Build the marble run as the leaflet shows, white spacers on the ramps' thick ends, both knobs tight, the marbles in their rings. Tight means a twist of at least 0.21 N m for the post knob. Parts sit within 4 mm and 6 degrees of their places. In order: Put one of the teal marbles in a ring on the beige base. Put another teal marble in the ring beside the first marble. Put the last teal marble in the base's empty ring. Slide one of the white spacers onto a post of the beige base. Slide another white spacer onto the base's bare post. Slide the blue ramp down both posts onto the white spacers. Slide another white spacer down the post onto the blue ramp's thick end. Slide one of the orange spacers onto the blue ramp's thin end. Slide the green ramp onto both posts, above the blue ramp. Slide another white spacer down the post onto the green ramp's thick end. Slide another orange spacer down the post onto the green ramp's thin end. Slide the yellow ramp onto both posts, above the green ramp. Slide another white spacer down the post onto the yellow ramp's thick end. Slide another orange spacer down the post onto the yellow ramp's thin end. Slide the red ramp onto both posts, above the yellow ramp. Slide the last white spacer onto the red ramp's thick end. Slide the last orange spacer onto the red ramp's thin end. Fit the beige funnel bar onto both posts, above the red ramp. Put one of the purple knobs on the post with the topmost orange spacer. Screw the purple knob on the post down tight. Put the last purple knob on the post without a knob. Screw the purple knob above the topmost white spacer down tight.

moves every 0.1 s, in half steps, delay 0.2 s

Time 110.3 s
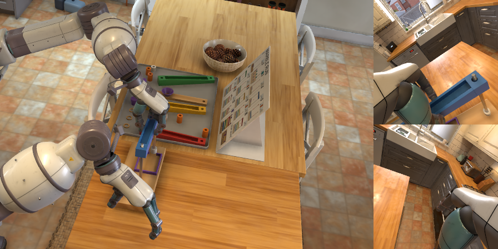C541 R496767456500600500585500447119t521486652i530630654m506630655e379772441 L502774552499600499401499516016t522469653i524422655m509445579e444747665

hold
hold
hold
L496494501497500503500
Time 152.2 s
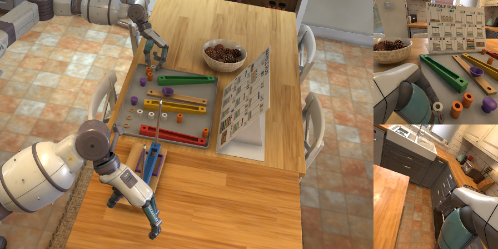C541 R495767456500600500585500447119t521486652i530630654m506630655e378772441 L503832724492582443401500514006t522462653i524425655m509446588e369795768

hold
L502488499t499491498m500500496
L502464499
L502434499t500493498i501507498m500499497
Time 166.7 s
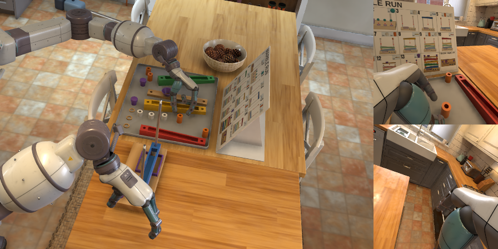C541 R495767456500600500585500447119t521486652i530630654m506630655e379772441 L534827641490582444402500517019t521469653i522414655m509446593e418798739

L498520484
hold
hold
hold
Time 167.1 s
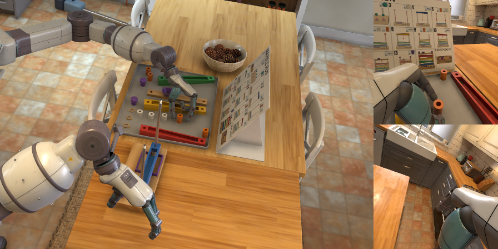C541 R495767456500600500585500447119t521486652i530630654m506630655e379772441 L533831638490582444401500517019t521469653i522414655m509446593e418799738

hold
Lt500497500i500504500
Lt500495500i500505500
Li500505500
Lt500496500i501505500
Lt500497500i501505500
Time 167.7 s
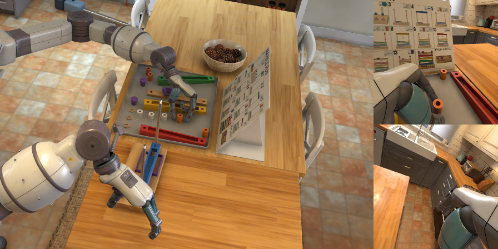C541 R495767456500600500585500447119t521486652i530630654m506630655e379772441 L533831638490582444401500517014t521466653i523417655m509446593e418799738

Lt500496500i501505500
Lt500496500i500505500
Lt500501500i500501500
Lt500497499i500504499m500500499
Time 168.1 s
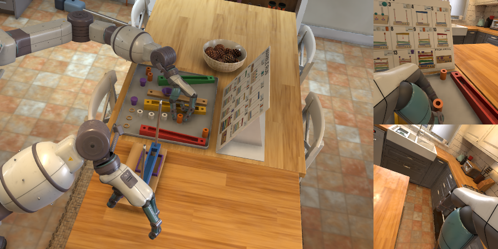C541 R495767456500600500585500447119t521486652i530630654m506630655e379772441 L533831638490582444401500517008t521462653i524423655m509446593e418799738

Lt501493498i501507498m500501496
Lt501492498i501507498
Lt500491498i501508498m500500496
Lm500500496
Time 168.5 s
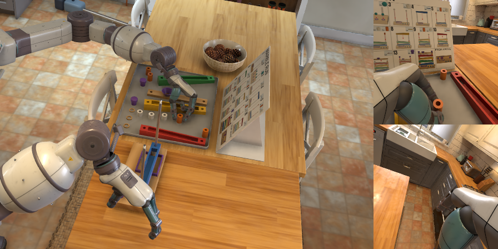C541 R495767456500600500585500447119t521486652i530630654m506630655e379772441 L533831638490582444401500517006t521462653i524424655m509447590e418799738

Lm500500496
Lt501492498m500500496
L500488500
L500466500m500500496
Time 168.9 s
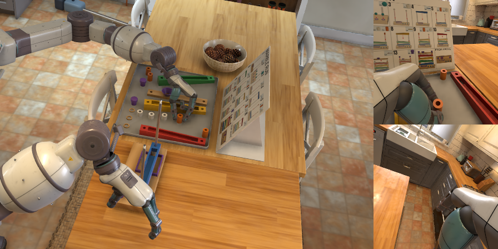C541 R495767456500600500585500447119t521486652i530630654m506630655e379772441 L533831638490582444401500517006t521461653i524424655m509446586e418799738

L500438500500498500500e504468499
L500420500500496500500m500500497e504460499
L493408490500492500500m500499498e502454499
L482406472500488500500e503454497
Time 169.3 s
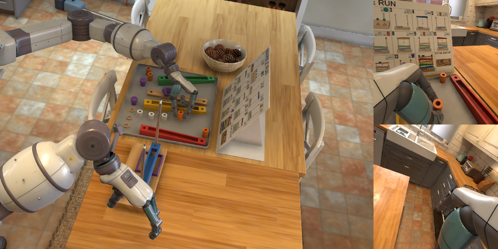C541 R495767456500600500585500447119t521486652i530630654m506630655e379772441 L534823638491582443401500516006t521461653i524424655m509446581e419794738

L470406454500486500500m500498498e505452495
L461414443500486500500e506454492
L457418435500486500500e509452487
L456420434502486499500e512452482
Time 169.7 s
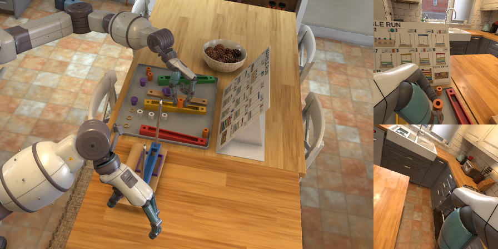C541 R495767456500600500585500447119t521486652i530630654m506630655e379772441 L529804631496582443400500508007t521461653i524424655m509444579e419785737

L457418431500486500500e514450477
L455420432500486500500e518450474
L455420432500486500500e518446468
L458420433501486502500e519444463
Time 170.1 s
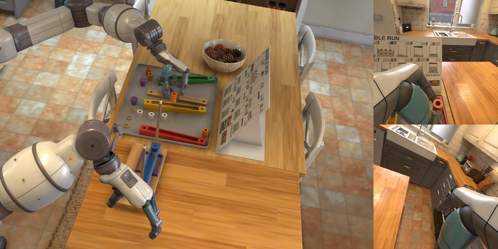C541 R495767456500600500585500447119t521486652i530630654m506630655e379772441 L521787618502582442400500497007t521461653i524424655m509444578e422775733

L458420433501488502500e519442459
L456420434500488500500e518440455
L456422434500486500500
L460430441502486499500
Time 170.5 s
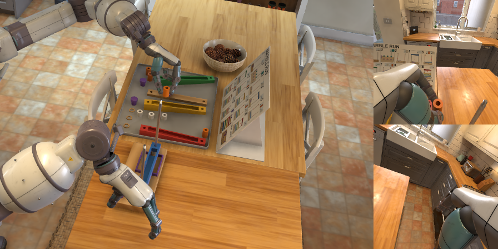C541 R495767456500600500585500447119t521486652i530630654m506630655e379772441 L512771604507582443401499488007t521461653i524424655m509444578e425763725

L469440451502490499500
L479458464500494500500
L488476479500496500500
hold
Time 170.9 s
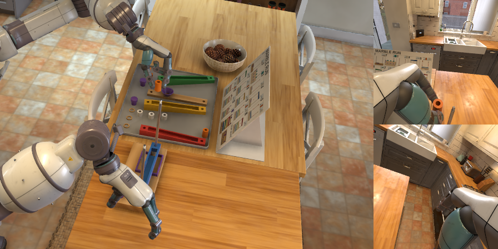C541 R495767456500600500585500447119t521486652i530630654m506630655e379772441 L505757593512582444402500479007t521461653i524424655m509444578e428754717

hold
hold
L500500500
hold
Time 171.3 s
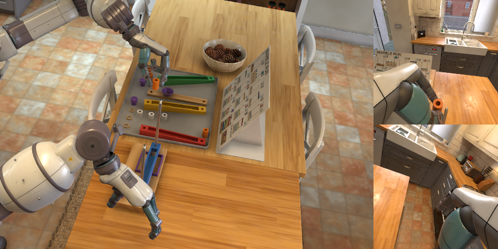C541 R495767456500600500585500447119t521486652i530630654m506630655e379772441 L504755591513582444402500478007t521461653i524424655m509444578e429753716

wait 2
L512504484e506492486
L522508467
L525514457
L522520462
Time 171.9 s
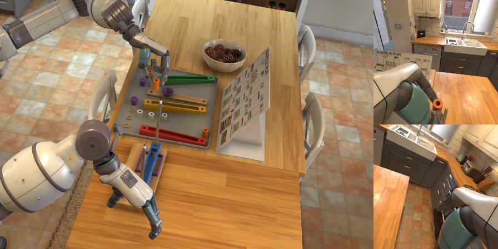C541 R495766457500600500585500447119t521486652i530630654m506630655e378772441 L506756588513582444402500478007t521461653i524424655m509444578e430752713

L515522479
L505524495
L499524504
L499524502
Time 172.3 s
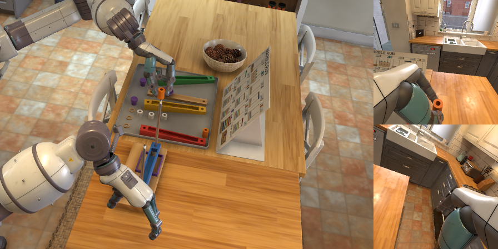C541 R495767456500600500585500447119t521486652i530630654m506630655e378772441 L509760582512582444402500478007t521461653i524424655m509444578e433754709

L499532498e500510506
L499542498e500514508
L500558500e501524512
L498572501e504534513
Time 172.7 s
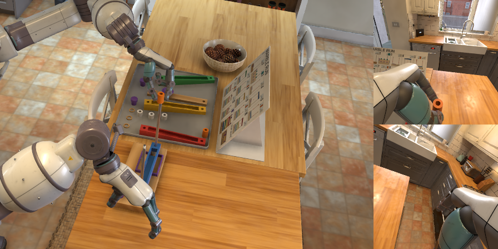C541 R495767456500600500585500447119t521486652i530630654m506630655e379772441 L509766583513582444402500478007t521461653i524424655m509444578e433756710

L498584501e504538513
L500584500e504540513
L500584500e503538512
L498582501
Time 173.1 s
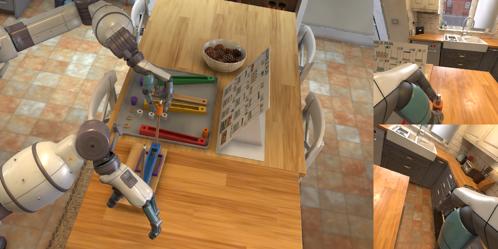C541 R495767456500600500585500447119t521486652i530630654m506630655e379772441 L509780583513582444403500478007t521461653i524424655m509444578e434764713

L498584501
L498582501e503542510
L498582501e502538508
L498578501e503536503
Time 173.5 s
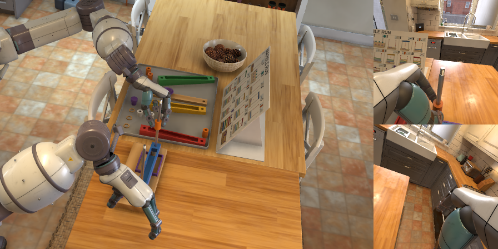C541 R495767456500600500585500447119t521486652i530630654m506630655e379772441 L509797583513582444403500478007t521461653i524424655m509444578e435772715

L498566501e502532506
L498550501
L498528501
hold
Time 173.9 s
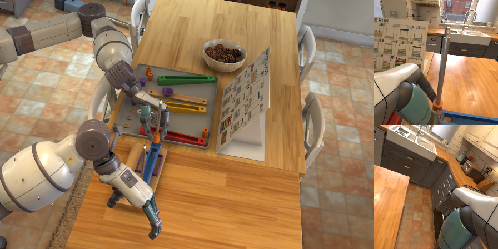C541 R495767456500600500585500447119t521486652i530630654m506630655e379772441 L509812583513582444403500478006t522461653i523424655m509444578e435779716

hold
hold
Lt501495499i501507498
Lt500498500i500502500
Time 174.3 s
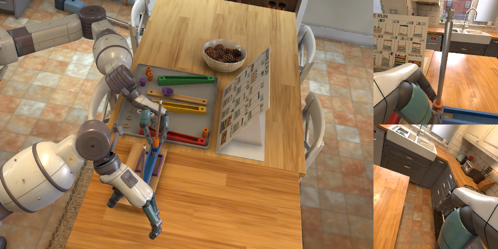C541 R495767456500600500585500447119t521486652i530630654m506630655e379772441 L509814583513582444403500478006t522460653i523423655m509444578e435779716

Lt500501500i500499500
hold
Lt500501500
Lt500501500i500500499
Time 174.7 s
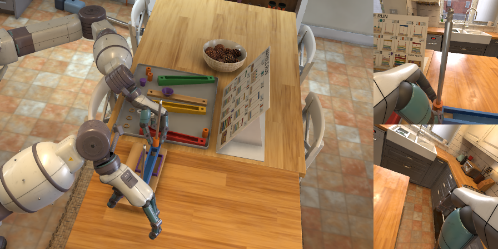C541 R495767456500600500585500447119t521486652i530630654m506630655e379772441 L509814583513582444403500478008t521461653i523422656m509444578e435779716

Lt500503500i500498500
Lt500507500i499492499m500502503
Lt500510500i499490499m500501505
Lt500512500i499490499m500500507
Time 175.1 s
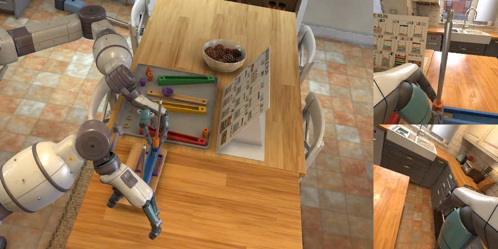C541 R495767456500600500585500447119t521486652i530630654m506630655e379772441 L509814583513582444403500478011t521464653i523420655m509444578e435779716

Lt500508500m500500508
Lt500504500m499500507
L501498502t500501500m499501506
L498482513m500500504
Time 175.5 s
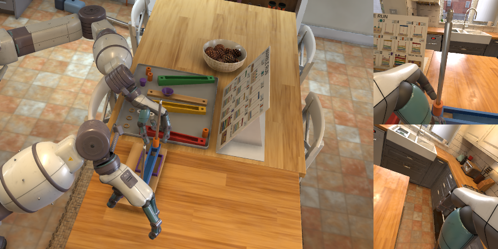C541 R495767456500600500585500447119t521486652i530630654m506630655e379772441 L509814583513582444403500478028t521476653i522409654m509445588e435779716

L495462526
L493448541501498502500e477472529
L496452553503492503500e475468530
L505470569505482505500e477472527
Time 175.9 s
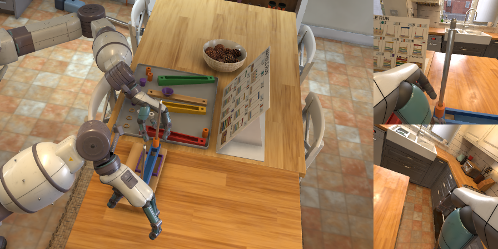C541 R495767456500600500585500447119t521486652i530630654m506630655e379772441 L508809586513582444403500478029t521476653i522408654m509445592e433776719

L515494581510472505500e482482524
L521510588513466509500e486490516
L523510587513464509500e489486512
L523512587513464509500e490486509
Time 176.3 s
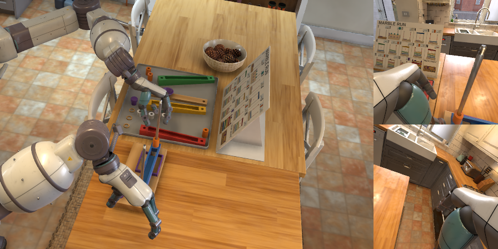C541 R495767456500600500585500447119t521486652i530630654m506630655e378772441 L509805601518585450407498464029t521476653i522408654m509445593e428772725

L522512585513464509500e493482504
L522512585513464509500e496488501
L522512585513464509500e496488501
L523514587515464508500e498486499
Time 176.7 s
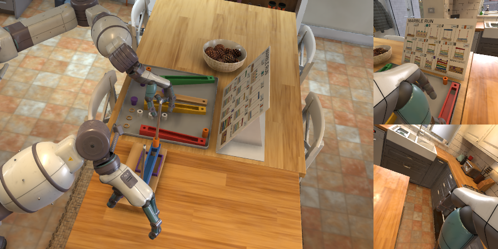C541 R495767456500600500585500447119t521486652i530630654m506630655e379772441 L515807622524590464421496439029t521476653i522408654m509445593e426770727

L525514587515464508500
L525510587513462509500
L523516587512462511500e504494493
L525514587510464512500e504494493
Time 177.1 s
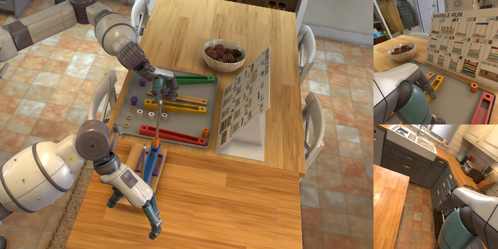C541 R495767456500600500585500447119t521486652i530630654m506630655e379772441 L519810638526594476436498423029t521476653i522408654m509445593e426769727

L525514588508464512500e503496495
L525514588506464513500e506498492
L525512588506462515500
L525512588506464515500
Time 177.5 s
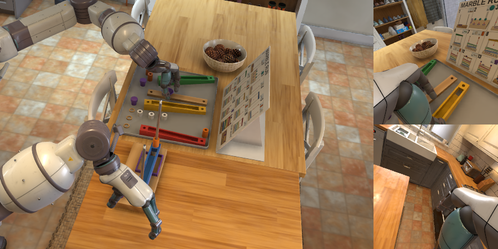C541 R495767456500600500585500447119t521486652i530630654m506630655e379772441 L523813657522597487458497409029t521476653i522408654m509445593e426768726

L527516588504464515500
L527516588504464513500e510488483
L527514588504464513500e512474476
L525510588504464513500e511466472
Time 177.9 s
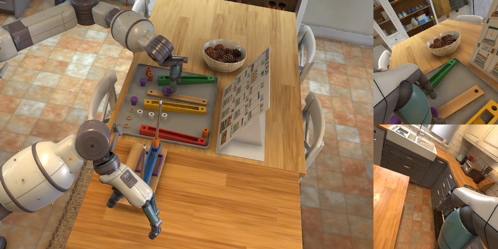C541 R495767456500600500585500447119t521486652i530630654m506630655e378772441 L528815675514599493483496402029t521476653i522408654m509445593e428768724

L525510587504464513500e517476466
L524510583505466511500e520492467
L521510573505472511500e520494467
L517510558503478510500e518490468
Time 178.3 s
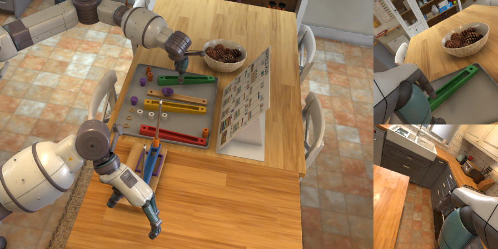C541 R495767456500600500585500447119t521486652i530630654m506630655e379772441 L533818693505600498509497400029t521476653i522408654m509445593e431764718

L512504540502484506500e513488473
L506502519502492501500
L502500506
hold
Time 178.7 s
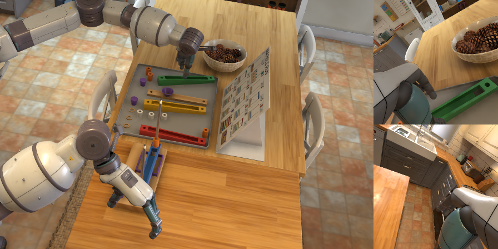C541 R495767456500600500585500447119t521486652i530630654m506630655e379772441 L536819704500600499524499403029t521476653i522408654m509445593e433762713

hold
hold
hold
L497516497
L495532495
